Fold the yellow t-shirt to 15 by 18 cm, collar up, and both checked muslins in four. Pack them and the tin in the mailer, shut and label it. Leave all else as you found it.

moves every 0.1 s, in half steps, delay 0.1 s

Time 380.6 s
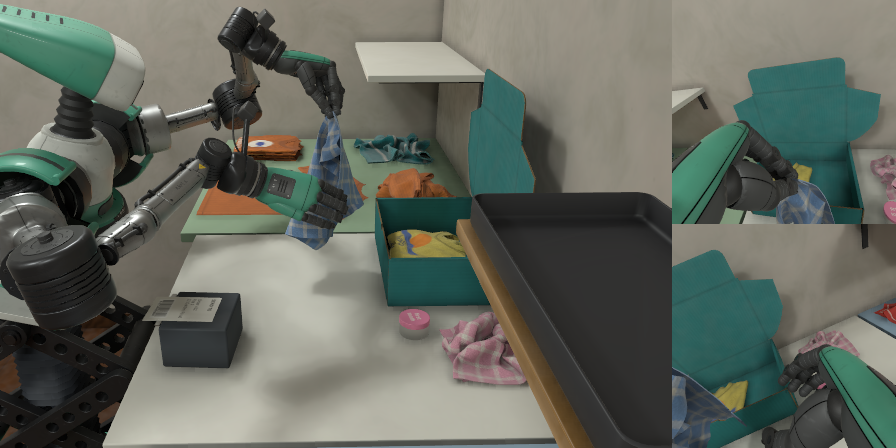C523 R499595508544556571585499448049t515515624i521579625m504579625r488580621l472582609e427580409 L503562540539587468414521453000t515459625i521448626m507450626r488453622l472451610e447575611

hold
hold
hold
hold
hold
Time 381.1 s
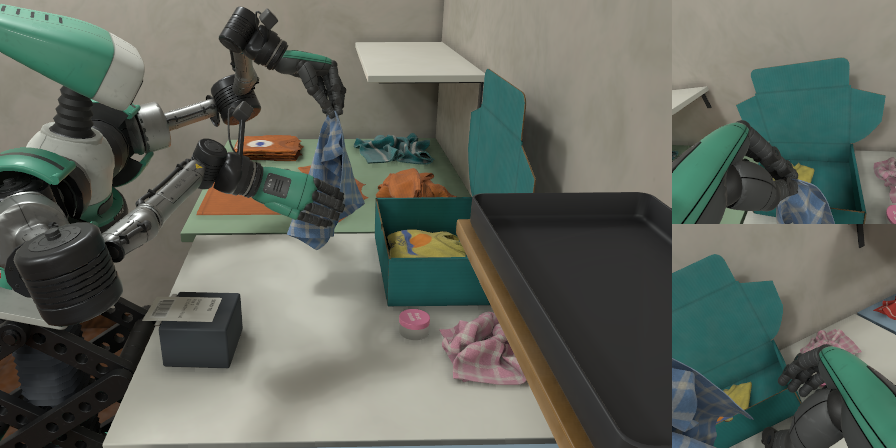C523 R498595510546553571584499446049t515515624i521579625m504579625r488580621l472582609e428580410 L504562540539587469416521450000t515459625i521448626m507450626r488453622l472451610e446573611

hold
hold
hold
hold
hold
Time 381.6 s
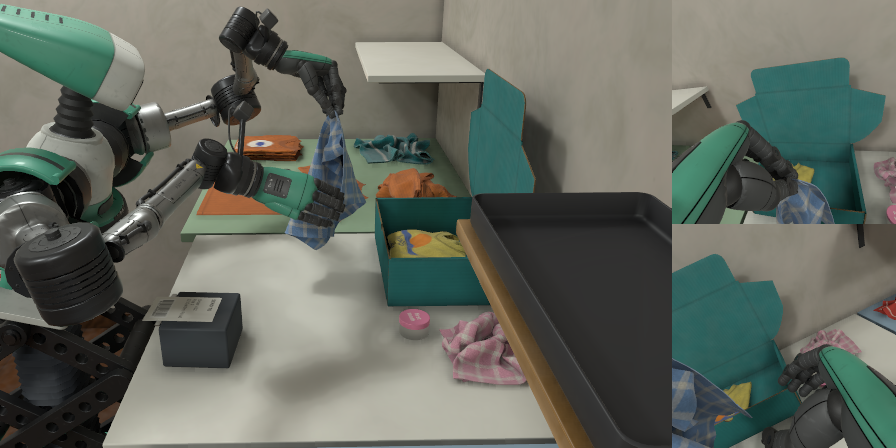C523 R498595510546553571584499446049t515515624i521579625m504579625r488580621l472582609e428580410 L504562540539587469416521450000t515459625i521448626m507450626r488453622l472451610e446573611

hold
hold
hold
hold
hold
